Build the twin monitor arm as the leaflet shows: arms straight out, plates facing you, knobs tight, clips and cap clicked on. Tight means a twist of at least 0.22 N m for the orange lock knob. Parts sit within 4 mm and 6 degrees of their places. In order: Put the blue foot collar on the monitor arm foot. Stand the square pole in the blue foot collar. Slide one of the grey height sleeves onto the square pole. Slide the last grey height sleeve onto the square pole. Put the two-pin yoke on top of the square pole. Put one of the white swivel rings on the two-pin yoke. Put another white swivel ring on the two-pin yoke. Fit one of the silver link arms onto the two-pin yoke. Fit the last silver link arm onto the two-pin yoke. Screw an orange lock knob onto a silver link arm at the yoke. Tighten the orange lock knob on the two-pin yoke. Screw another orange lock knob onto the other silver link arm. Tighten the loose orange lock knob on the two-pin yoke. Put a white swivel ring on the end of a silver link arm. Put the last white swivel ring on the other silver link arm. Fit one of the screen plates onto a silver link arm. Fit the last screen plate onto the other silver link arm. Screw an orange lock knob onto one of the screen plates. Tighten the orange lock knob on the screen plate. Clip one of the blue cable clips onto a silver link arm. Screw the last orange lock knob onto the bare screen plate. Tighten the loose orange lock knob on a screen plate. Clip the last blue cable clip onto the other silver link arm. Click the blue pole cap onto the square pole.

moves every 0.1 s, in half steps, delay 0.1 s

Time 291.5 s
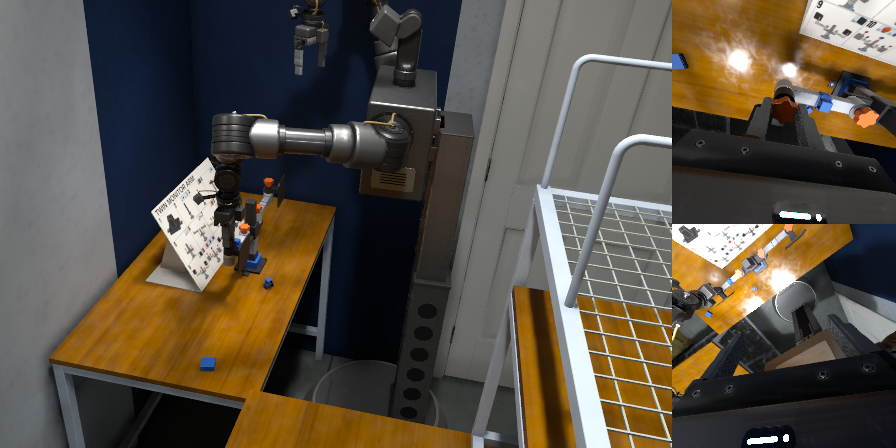C530 R491636707500600500553500585110e530567763 L439750643500600500529500596032e450645594

L502500500500620500500
L502500500500620500500e500498500
L500500500500620500500e500504498
L500500500500620500500
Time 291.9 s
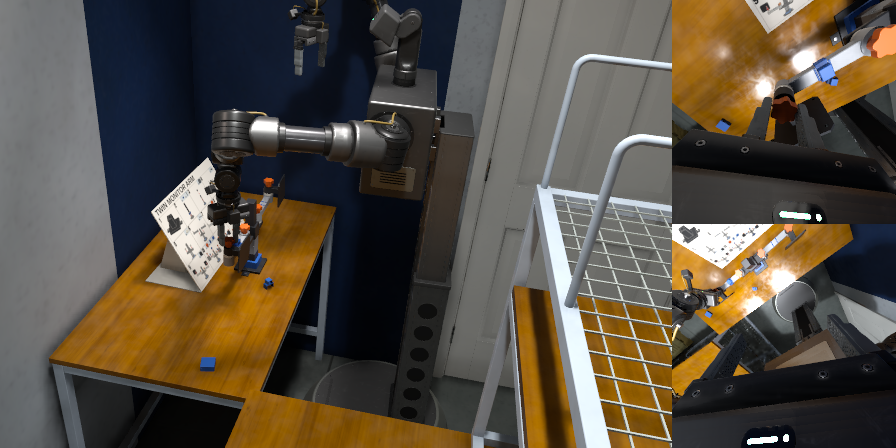C530 R491636707500600500553500585110e529567764 L439750643499600500589500546032e450644595

L500500500500620500500e500498500
L500500500500620500500e500502498
L500500500500622500500
L500500500500620500500
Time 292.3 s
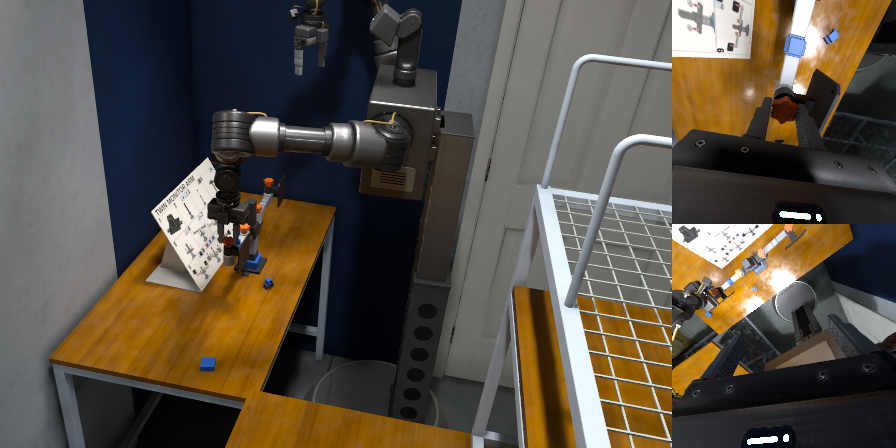C530 R491636707500600500553500585110e529567764 L439750643500600500595500468032e450644595

L500500500500620500500
L500500500498620500500
L500500500500596500500
L500500500500554500500
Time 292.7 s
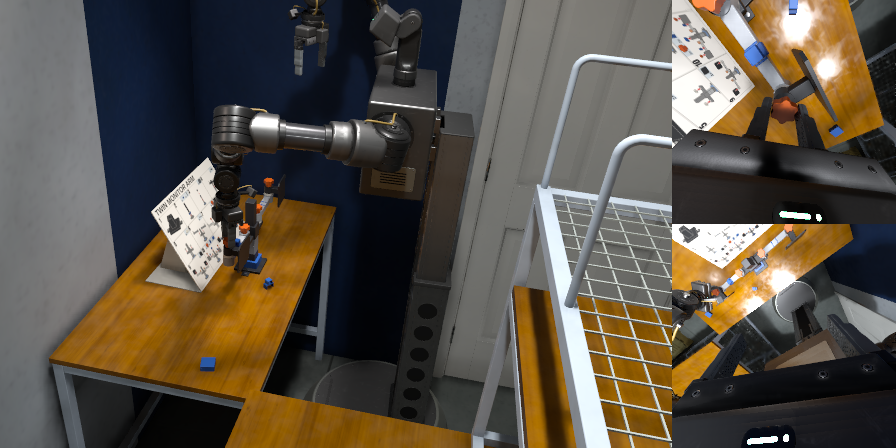C530 R491636707500600500553500585110e529567764 L439750643500600500544500410032e450641596

hold
hold
hold
L502500500500500500512
hold
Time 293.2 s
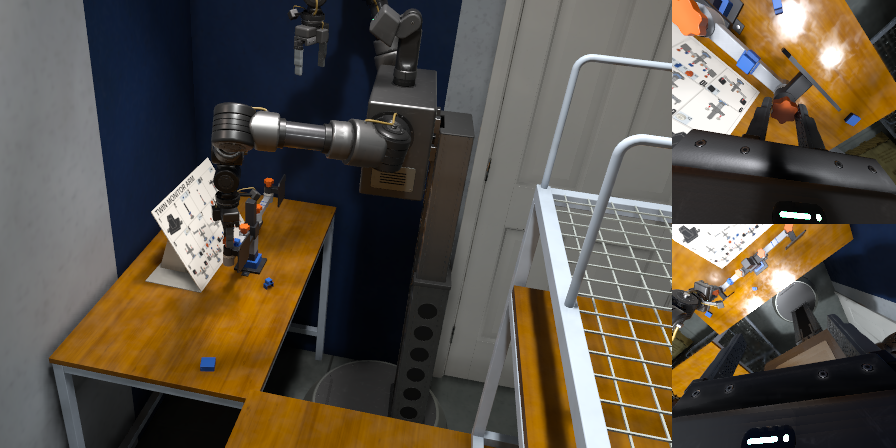C530 R491636707500600500553500585110e529567764 L439750643500600501530501405032e450640597

hold
hold
L500498500500492500500
L500498500500458500500
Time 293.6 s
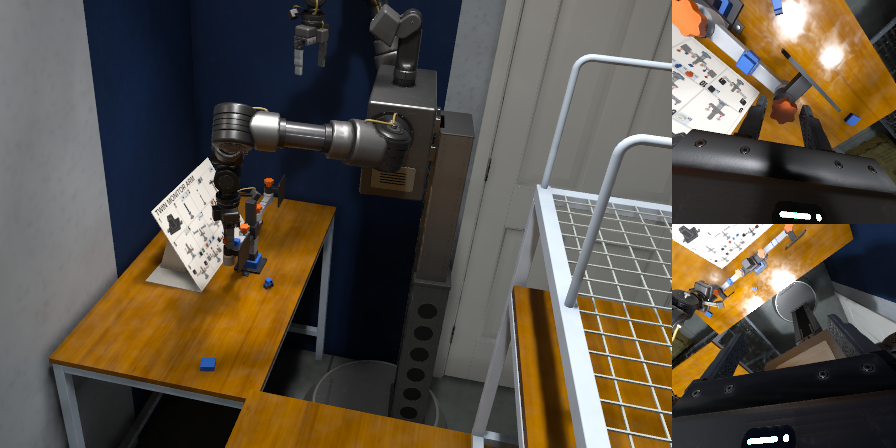C530 R491636707500600500553500585110e529567764 L439750643500600501530501405044e450640597

L500500500500418500500e501508494
L500500500500392500500
L500500498500384500500
L500500500500384500500
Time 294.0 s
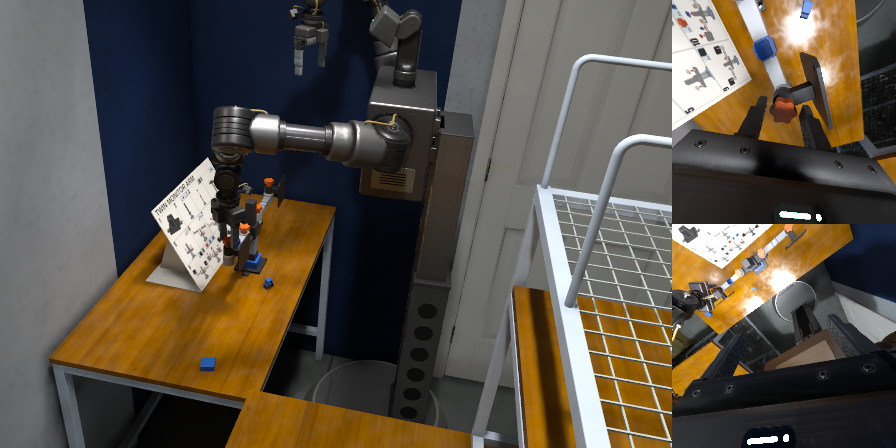C530 R491636707500600500553500585110e530568763 L439750643500600500575500434044e450642596

L500500500500384500500
L500500500500384500500
L500500500500384500500
L500500500500384500500e501518494
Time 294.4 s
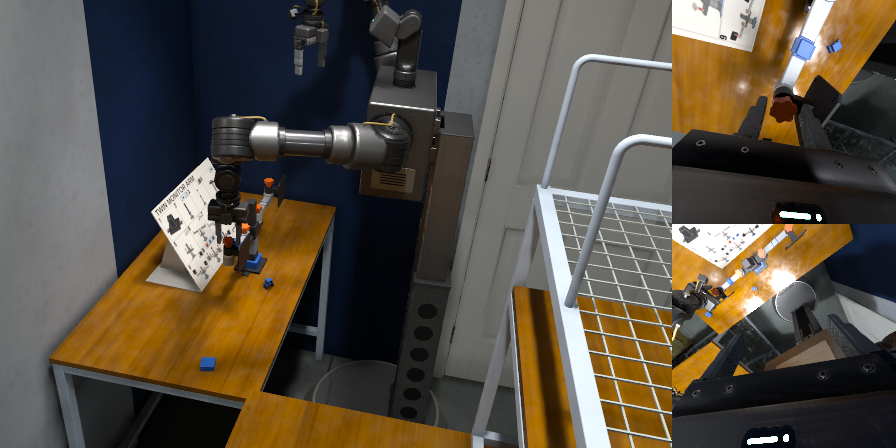C530 R491636707500600500553500585110e530568763 L439750643500600500600500505044e450646593

L500500500500384500500
L500500500500384500500
L500500500500384500500
L500500500500382500500e499516490
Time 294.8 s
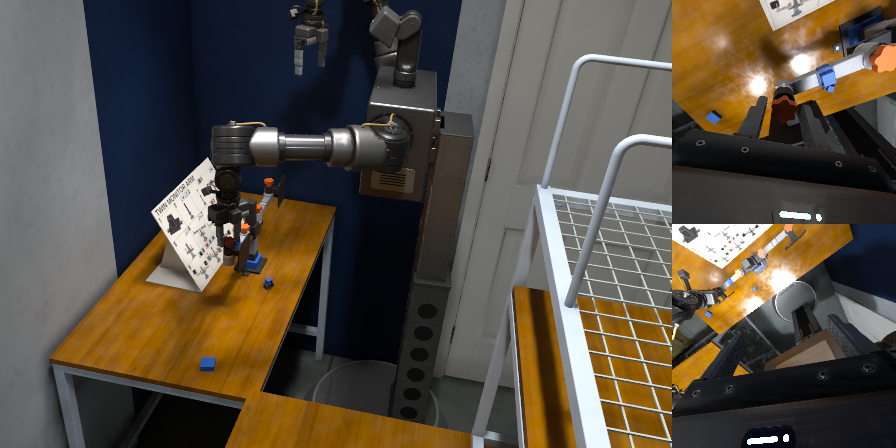C530 R491636707500600500553500585110e530568763 L439750643500600500568500573044e450650591

L500500500500384500500
L500500500500384500500
L500500500500384500500
L502500500500386500500e503514492
